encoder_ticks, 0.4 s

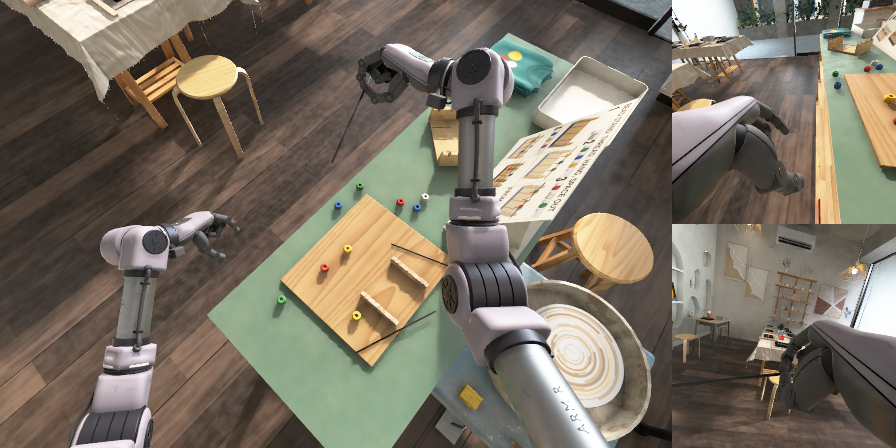R joints 52 -3 69 53 -72 -20, 724 -52 352, 10 65 -75, 75 45 49, 0, tips 15 40 108, 21 51 109, 5 44 67, -12 42 59, -27 39 54. L joints 11 19 92 51 -71 -6, 524 270 67, -11 -45 -88, -97 24 0, 40, tips 15 -9 124, 24 -84 126, 5 -44 75, -11 -40 67, -27 -37 60. Torso joints 555. Base. Head 0 65. Camera 221 0 806, 43 0 -90, 0 -100 0
2639,2018,2838,2654,1228,1823,0,15,40,108,21,51,109,5,44,67,-12,42,59,-27,39,54,2174,2266,3093,2633,1243,1981,40,15,-9,124,24,-84,126,5,-44,75,-11,-40,67,-27,-37,60,555,0,0,2048,2048,2783

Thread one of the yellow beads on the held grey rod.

2640,2019,2838,2654,1226,1823,0,17,43,107,21,48,107,5,44,67,-12,42,58,-27,39,54,2173,2264,3094,2631,1243,1982,39,15,-9,124,24,-83,126,5,-44,75,-11,-40,67,-27,-37,60,555,2,-45,2062,2049,2783
